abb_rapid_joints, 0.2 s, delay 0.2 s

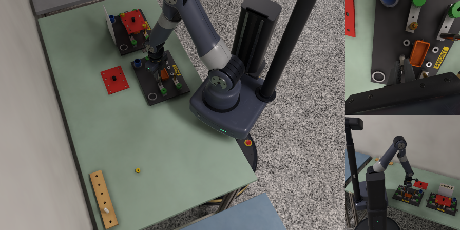R joints 88 43 113 -1 24 5, 68 -335 885, 0 0 -100, -100 5 0, 11. Torso joints 584. Base. Camera 800 259 2134, -41 -28 -87, -56 83 -1
MoveAbsJ [88.4,42.6,113.4,-0.6,23.8,4.8], vmax, fine, tool0;
g_MoveTo 10.9;
Set_torso [584.5];
Set_base [0.0,0.0,0.0];

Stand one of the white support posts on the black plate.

MoveAbsJ [88.5,42.8,113.3,-0.5,23.5,4.7], vmax, fine, tool0;
g_MoveTo 21.9;
